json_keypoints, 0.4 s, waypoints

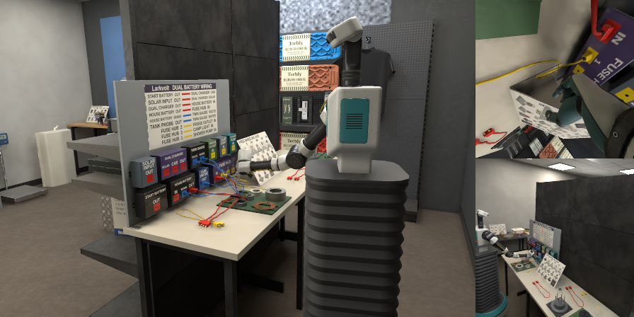R 481 -617 949, -40 -87 -30, 84 -22 -49, 19, tips 15 23 124, 15 71 126, 6 44 74, -10 40 66, -21 39 59. Base. Camera 115 1338 1453, 21 -95 -21, -98 -21 -2
{"arm": {"points": [528.3, -512.4, 984.2, 464.2, -612.4, 958.1, 497.4, -620.9, 938.9], "thumb": [15.2, 23.0, 124.3], "index": [15.0, 70.9, 125.7], "middle": [6.1, 43.5, 74.1], "ring": [-10.0, 40.4, 66.0], "little": [-21.5, 38.8, 59.4]}, "base": [0.0, 0.0, 0.000]}

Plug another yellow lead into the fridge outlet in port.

{"arm": {"points": [520.8, -527.1, 978.6, 456.8, -627.2, 952.5, 490.0, -635.7, 933.3], "thumb": [15.3, 22.9, 124.3], "index": [14.8, 71.1, 125.7], "middle": [6.0, 43.5, 74.1], "ring": [-10.1, 40.1, 65.6], "little": [-21.5, 38.9, 59.5]}, "base": [0.1, 0.0, 0.001]}
